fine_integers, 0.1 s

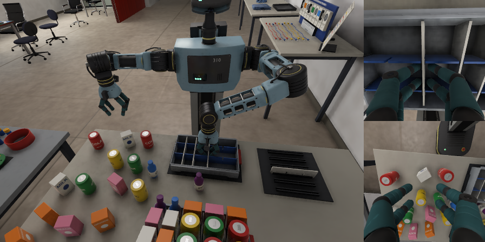R 331 -399 230, 0 0 -100, 0 100 0, 45, tips 19 -30 131, 19 31 131, -19 31 131, -19 -31 131. L 395 0 45, 0 3 -100, -10 -99 -3, 12, tips 18 14 131, 19 -15 131, -19 -14 131, -19 13 131. Base. Camera 937 -33 703, -75 -11 -66, -9 99 -6
33124,-39946,22994,-1,-31393,-8,4457,1857,-3022,13080,1857,3056,13081,-1857,3056,13081,-1857,-3054,13082,39463,-48,4527,-31054,1592,36,1189,1844,1351,13089,1857,-1458,13115,-1857,-1377,13115,-1857,1316,13057,0,0,0

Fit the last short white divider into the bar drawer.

33097,-39907,23021,-1,-31396,0,4493,1857,-3036,13059,1857,3092,13086,-1857,3093,13086,-1857,-3091,13087,39443,-17,4557,-31058,1589,35,1395,1843,1473,13095,1857,-1533,13106,-1857,-1477,13115,-1857,1485,13050,-10,-12,-1
